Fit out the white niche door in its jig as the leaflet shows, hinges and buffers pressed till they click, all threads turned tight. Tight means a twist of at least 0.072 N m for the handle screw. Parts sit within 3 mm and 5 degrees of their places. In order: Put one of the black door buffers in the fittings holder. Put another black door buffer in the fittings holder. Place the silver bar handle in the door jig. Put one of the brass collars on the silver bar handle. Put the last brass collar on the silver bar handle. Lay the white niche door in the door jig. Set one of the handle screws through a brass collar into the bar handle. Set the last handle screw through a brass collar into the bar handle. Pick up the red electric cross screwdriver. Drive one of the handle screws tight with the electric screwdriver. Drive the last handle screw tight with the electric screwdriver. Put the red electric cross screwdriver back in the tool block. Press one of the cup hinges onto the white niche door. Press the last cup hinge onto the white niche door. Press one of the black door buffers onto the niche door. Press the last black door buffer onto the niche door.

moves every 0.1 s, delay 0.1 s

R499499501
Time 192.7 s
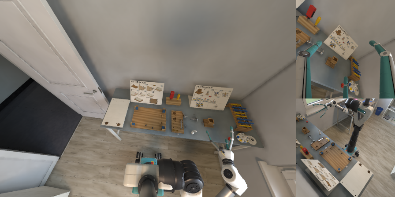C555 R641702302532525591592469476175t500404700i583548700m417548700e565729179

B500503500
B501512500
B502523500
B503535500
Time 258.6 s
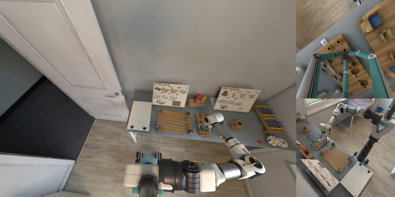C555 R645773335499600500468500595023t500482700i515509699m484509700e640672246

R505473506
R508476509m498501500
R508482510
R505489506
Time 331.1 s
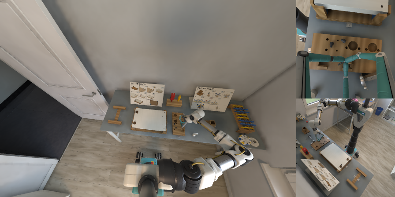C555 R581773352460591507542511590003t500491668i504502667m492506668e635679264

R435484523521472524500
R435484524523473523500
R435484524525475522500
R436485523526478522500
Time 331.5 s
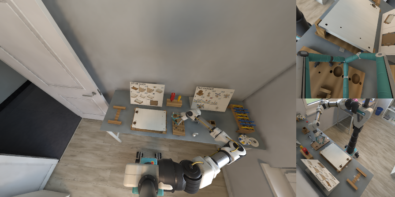C555 R558767360434575510509495599003t500491668i504502667m492506668e631685271

R441487521525481520500
R447489518523484518500
R456492515520487515500
R465496512516490512500
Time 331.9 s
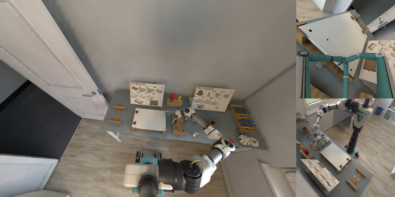C555 R538762368417555511492468594003t500491668i504502667m492506668e624695276

R477502507511493508500
R487507503
R494507500
hold
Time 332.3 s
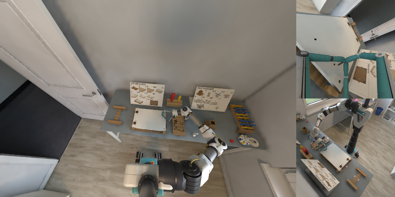C555 R530762370412546511488456589003t500491668i504502667m492506668e620701279

hold
R499500499
hold
hold
R500501498
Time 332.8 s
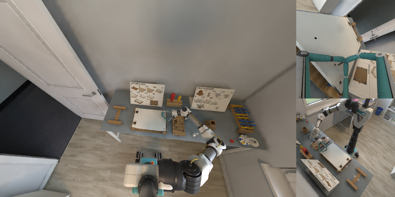C555 R530763370412546511488456589003t500491668i504502667m492506668e620701279

R500502497e501498500
R501504495
R501504495
R500503497
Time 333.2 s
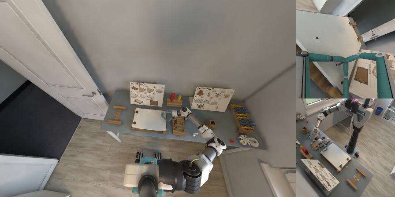C555 R531765369412546511488456589003t500491668i504502667m492506668e621701278

R498503499
R497502500
R497502500
hold
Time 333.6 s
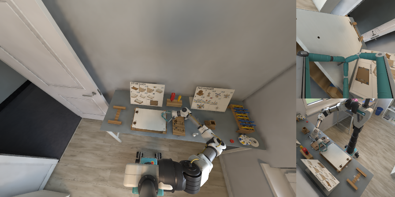C555 R530766370412546511488456589003t500491668i504502667m492506668e620701279

R498500500
R498500499
hold
R499500499
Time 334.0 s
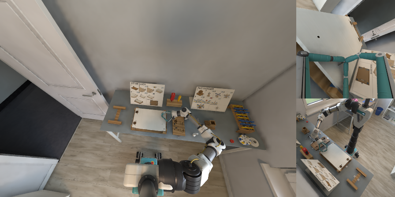C555 R530766370412546511488456589003t500491668i504502667m492506668e620702279

hold
R500500499
R500499499500500499500
R501499499500500496500
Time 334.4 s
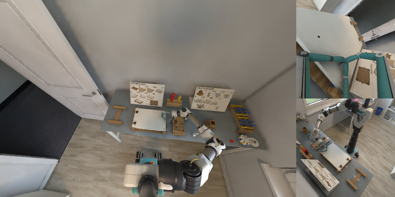C555 R530767370412546511488456589003t500491668i504503667m492506668e620702279

R503498499499500493500
R504499500499500491500
R504499500499500489500
R503500500499500488500
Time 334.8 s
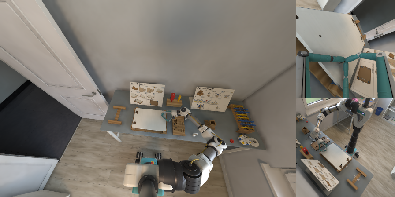C555 R532767370416554510484458589003t500491667i506503668m492505667e621699280

R502500500499500488500t500501499i498499498m501499500
R501502499499500487500
R500503500499500487500i497499498m501499499
R499504499499500489500
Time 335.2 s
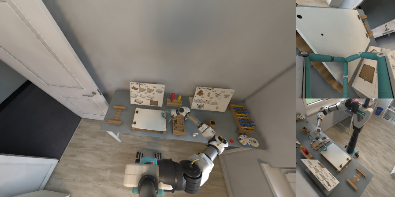C555 R533768370425565509478462590003t500492666i507504667m493504667e622695282

R499503499499500492500
R499502499499500495500
Ri496497499
R499502498
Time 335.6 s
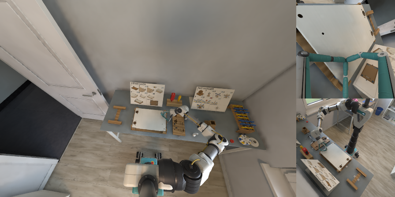C555 R534770370430571508475465590001t500492666i505503667m494503666e622694283

hold
R499498499
R499498499t500499500i501500500m500501500
Rt500496501i504502501m497502501
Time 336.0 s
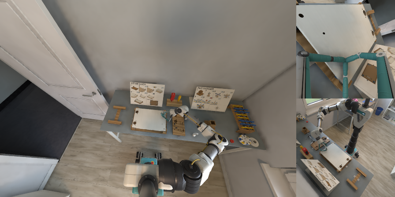C555 R534770370430571508475465590001t500492666i505503667m494503666e622694283

Rt500494501i507504501m494504501
Rt500494501i507504500
hold
Rt500499500
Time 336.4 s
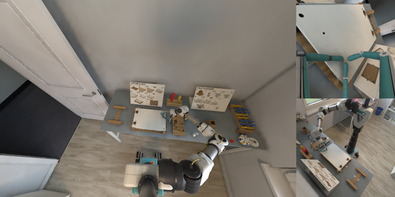C555 R534770370430571508475465590016t500485668i513507667m488507667e622694283

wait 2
R500491499
R504484500501499498500t500499500i501501500m499501500
R519482501503495495500
R535486502506490491500
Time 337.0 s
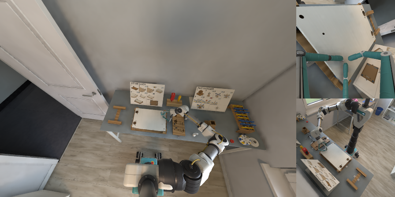C555 R535767370431571508474464590018t500484668i514508667m487508667e623692283

R553494504508486488500
R564500505510483485500
R570503506510481484500
R572504506511480483500e505486501
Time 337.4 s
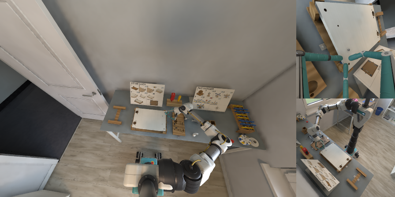C555 R553766371440580505456461581019t500484668i514508667m487508667e625688282

R572506505510480483500
R572506505510480483500
R572507505509480483500
R572506505508479483500
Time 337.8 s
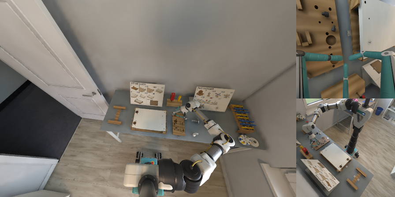C555 R578769373455589503432463563019t500484668i514508667m487508667e626685282

R572506505507478483500
R571506505505477483500e496493510
R571506505504477483500
R571506505503477483500
